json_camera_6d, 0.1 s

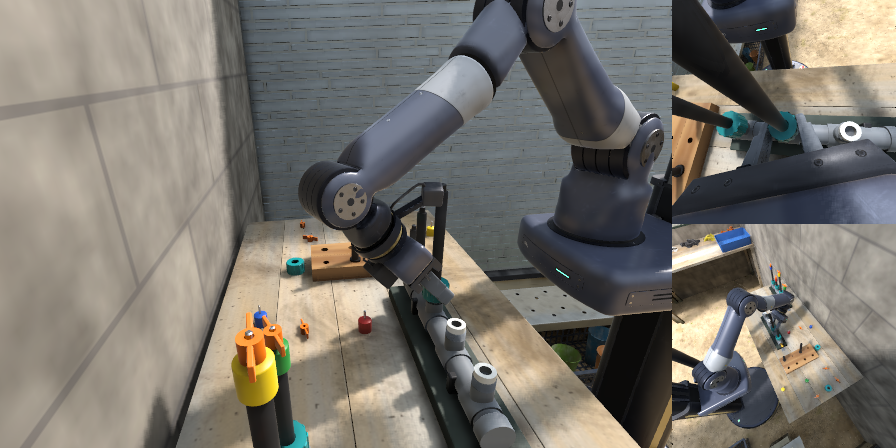R 143 92 545, 64 56 52, 39 34 -85, 37. Base. Camera 401, -4 -92 -39
{"arm": {"position": [0.143, 0.092, 0.545], "rotation": [0.658, -0.753, -0.003, 0.390, 0.344, -0.854], "gripper": 0.037}, "base": [0.000, 0.000, 0.000]}

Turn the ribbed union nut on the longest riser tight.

{"arm": {"position": [0.142, 0.092, 0.546], "rotation": [0.716, -0.659, -0.230, 0.060, 0.387, -0.920], "gripper": 0.028}, "base": [0.000, 0.000, 0.000]}
